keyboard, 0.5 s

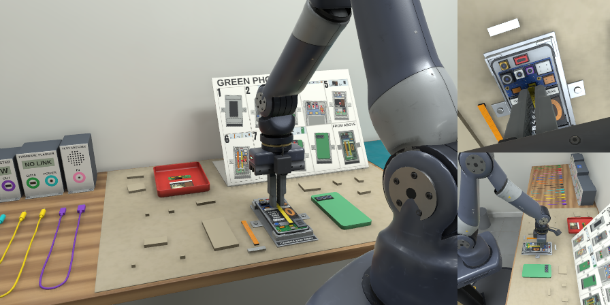R 96 389 757, 1 100 -5, 97 0 25, 7. Base. Camera 427, -1 34 94, 100 3 0

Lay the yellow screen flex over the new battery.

> d1 f4 x2
